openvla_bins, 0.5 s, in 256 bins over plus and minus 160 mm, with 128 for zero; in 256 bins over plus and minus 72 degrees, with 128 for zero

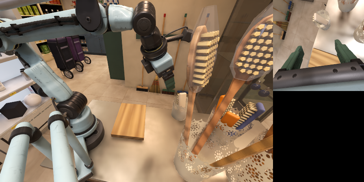R 102 -50 383, 40 46 79, 32 74 -60, 86. Camera 482, 0 -81 -59

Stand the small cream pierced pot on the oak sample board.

141 139 145 88 114 87 190
